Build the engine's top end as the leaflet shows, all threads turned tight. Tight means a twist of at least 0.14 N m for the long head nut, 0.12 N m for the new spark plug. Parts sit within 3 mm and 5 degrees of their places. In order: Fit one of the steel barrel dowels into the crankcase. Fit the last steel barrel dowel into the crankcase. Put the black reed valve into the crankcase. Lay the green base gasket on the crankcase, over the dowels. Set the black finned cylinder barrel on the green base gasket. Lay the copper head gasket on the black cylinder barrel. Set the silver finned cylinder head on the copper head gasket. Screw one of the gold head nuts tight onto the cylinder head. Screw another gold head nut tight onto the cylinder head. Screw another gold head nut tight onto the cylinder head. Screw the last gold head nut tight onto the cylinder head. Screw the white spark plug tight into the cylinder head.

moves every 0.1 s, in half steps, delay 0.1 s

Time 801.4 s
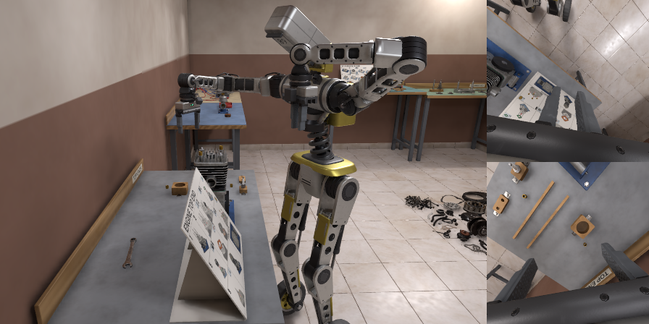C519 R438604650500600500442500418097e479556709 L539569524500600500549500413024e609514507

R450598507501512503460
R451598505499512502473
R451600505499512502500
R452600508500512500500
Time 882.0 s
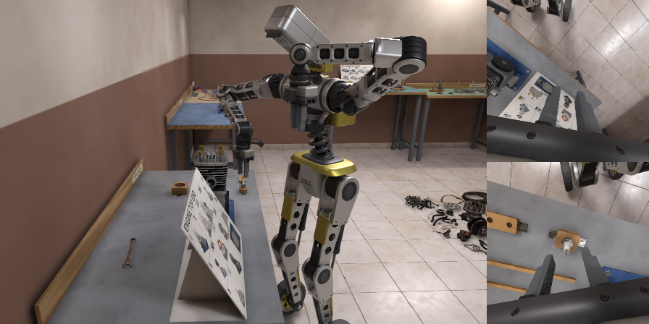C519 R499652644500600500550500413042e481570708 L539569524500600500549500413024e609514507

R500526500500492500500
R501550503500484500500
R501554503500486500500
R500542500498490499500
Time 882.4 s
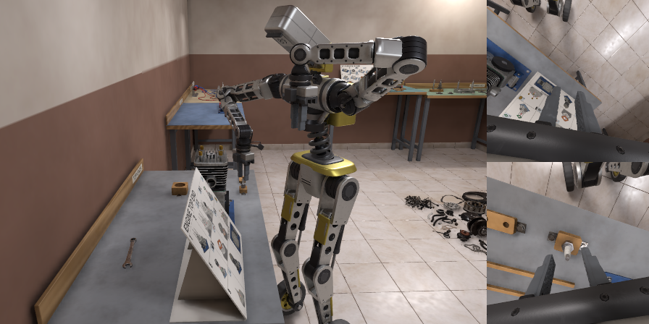C519 R499657644500600500555500416042e480572707 L539569524500600500549500413024e609514507

R500532500
R502522501500498500500
R500512500
hold
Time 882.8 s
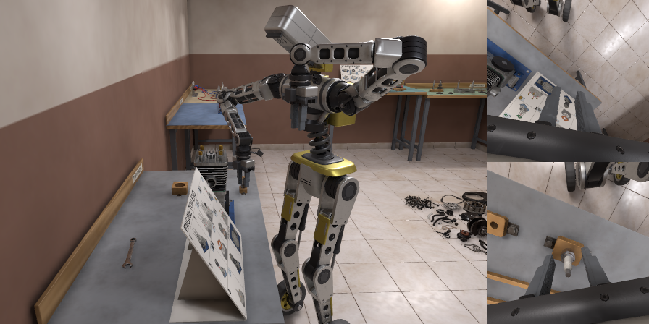C519 R499664644500600500559500419042e480575705 L539569524500600500549500413024e609514507

R500500500
R500498500500500500460
R500500500500500500460
R500500500500500500460
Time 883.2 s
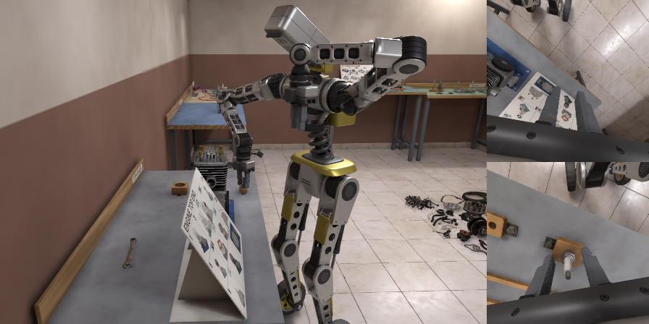C519 R499665644500600500559500419040e480575705 L539569524500600500549500413024e609514507

hold
hold
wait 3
R500482500
R499462497
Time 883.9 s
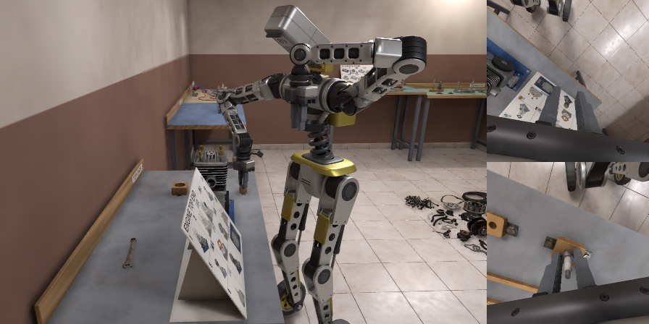C519 R499665644500600500559500419020e480575705 L539569524500600500549500413024e609514507

R493450487
R487444474
R476432457
R468424446e471470466
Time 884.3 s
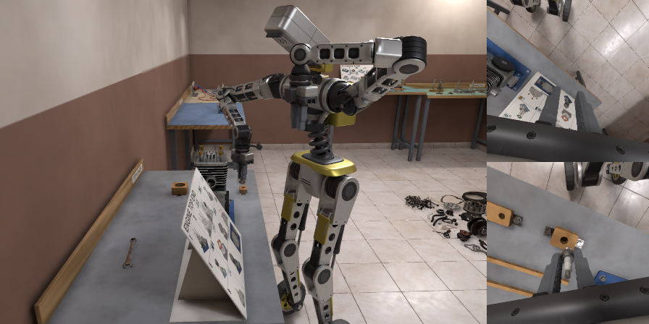C519 R497653641500600500559500419020e479571705 L539569524500600500549500413024e609514507

R466418442
R465416444
R466416447500502500500
R464416446
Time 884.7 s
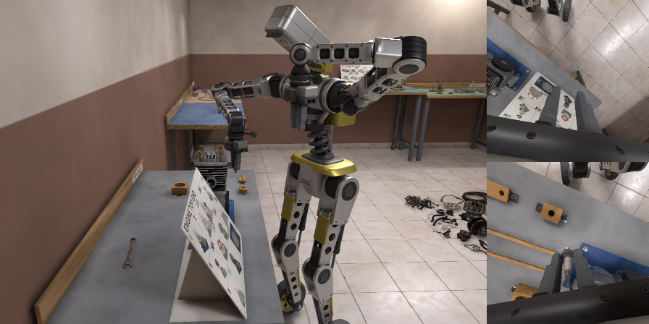C519 R490636629500600500559500419020e474565698 L539569524500600500549500413024e609514507

R464416446
R465416444500502500500
R467416445
R466416442500502500500
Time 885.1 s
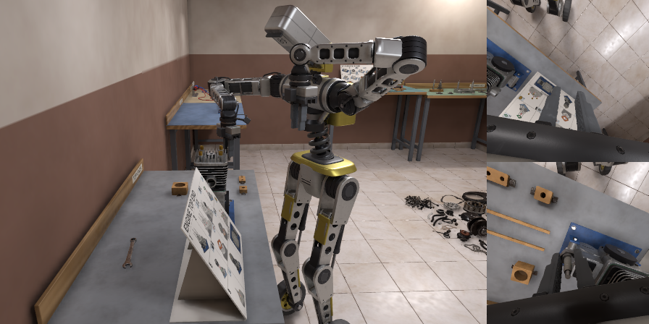C519 R482618617500600500558500418020e469558689 L539569524500600500549500413024e609514507

R467420440500504500500
R467422436e489458437
R468426430499504502500
R469434423499504502500
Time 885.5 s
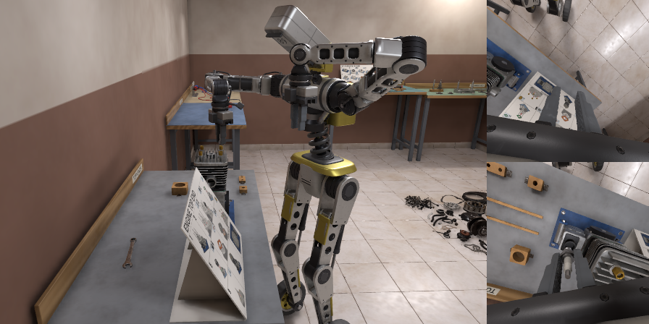C519 R475600604500600500556500417020e466550677 L539569524500600500549500413024e609514507

R472450415500506500500
R474468407500506500500
R479496410
R484518422499502502500
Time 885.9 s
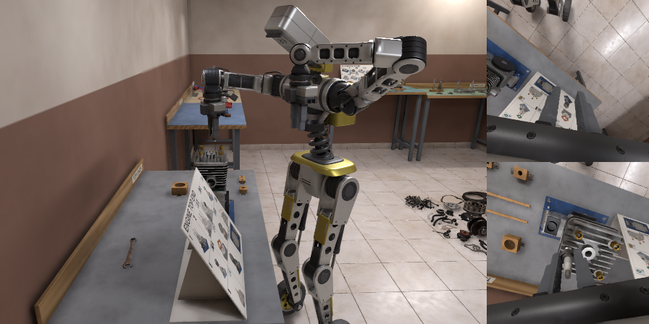C519 R470591585501600501553500415020e466545659 L539569524500600500549500413024e609514507

R490532449
R494534474
R498524492
hold
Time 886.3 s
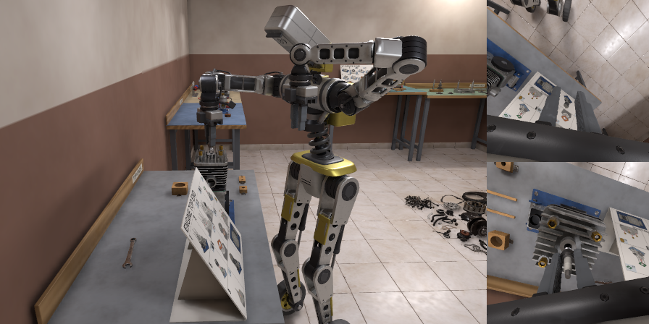C519 R468597576500600501552500415020e468547648 L539569524500600500549500413024e609514507

hold
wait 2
R501504503
R502508501
R502510501
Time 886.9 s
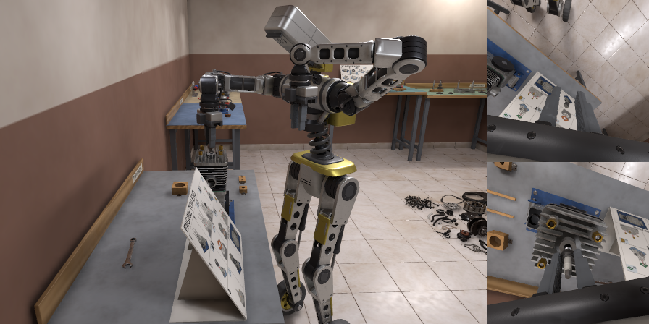C519 R468598576500600500552500415020e468547648 L539569524500600500549500413024e609514507

R502510501501498498500
R502508501
R500508500
R500508500
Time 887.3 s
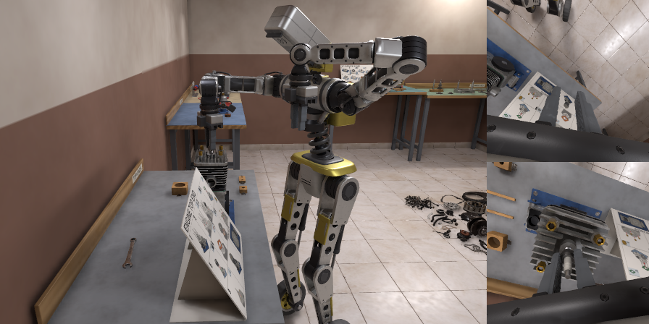C519 R468600576501600501553500415020e468549648 L539569524500600500549500413024e609514507

R500510500
R500508500
R500508500
R500508500
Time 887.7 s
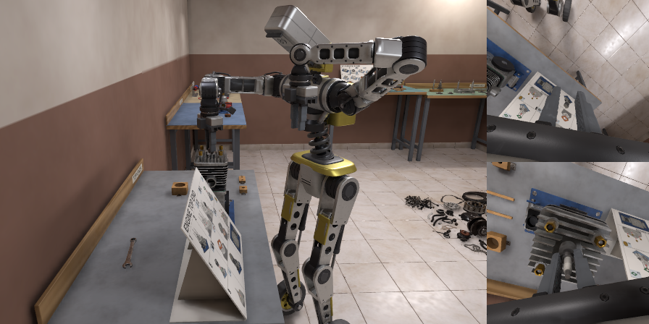C519 R468601576501600500553500415020e468549648 L539569524500600500549500413024e609514507

R500512500
R500516500
R498500499
R500500500
hold
